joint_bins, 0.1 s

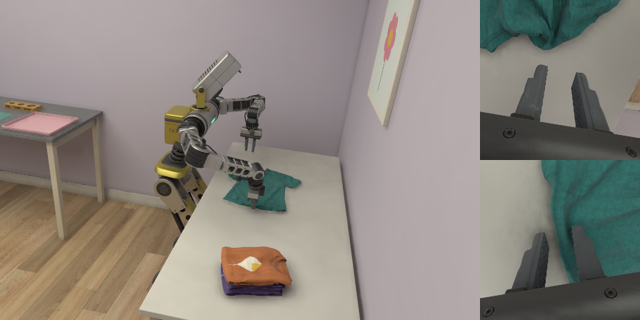R joints 104 70 -123 108 -76 60 -149, 395 -287 806, 0 29 -96, 1 96 29, 26. L joints 92 39 -84 131 -84 94 -2, 304 107 912, 0 0 -100, -100 7 0, 27. Torso joints 334. Base. Camera 530 -1844 1735, -13 90 -41, 98 18 8

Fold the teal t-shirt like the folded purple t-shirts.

130 129 128 130 125 131 133 79 128 128 128 128 128 128 128 63 128 128 128 128
